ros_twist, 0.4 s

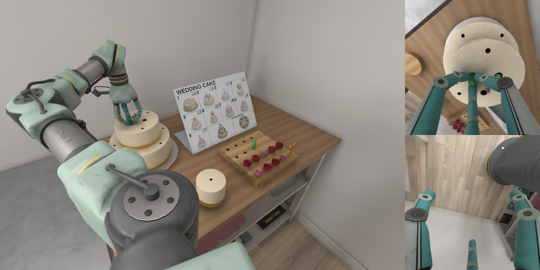R 386 -351 358, 0 0 -100, 0 100 0, 142, tips 0 -82 147, 71 41 147, -71 41 147. L 3 766 209, 0 0 -100, -24 97 0, 13, tips 0 14 147, 14 -7 146, -13 -7 146. Base. Head 70 37. Camera 52 83 609, 27 75 -60, 94 -34 0

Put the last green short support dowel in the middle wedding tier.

right_twist: {linear: {x: 0.000, y: 0.000, z: 0.000}, angular: {x: 0.00, y: 0.00, z: 0.00}}
right_gripper: {position: 0.142}
right_thumb: {thumb_x: 0.000, thumb_y: 0.000, thumb_z: 0.000}
right_index: {index_x: 0.000, index_y: 0.000, index_z: 0.000}
right_middle: {middle_x: 0.000, middle_y: 0.000, middle_z: 0.000}
left_twist: {linear: {x: 0.080, y: -0.020, z: 0.097}, angular: {x: 0.00, y: 0.00, z: 0.00}}
left_gripper: {position: 0.033}
left_thumb: {thumb_x: 0.000, thumb_y: 0.024, thumb_z: 0.000}
left_index: {index_x: 0.016, index_y: -0.011, index_z: 0.000}
left_middle: {middle_x: -0.016, middle_y: -0.009, middle_z: 0.000}
cmd_vel: {linear: {x: 0.000, y: 0.000}, angular: {z: 0.000}}
head: {pan: 0.00, tilt: 0.00}
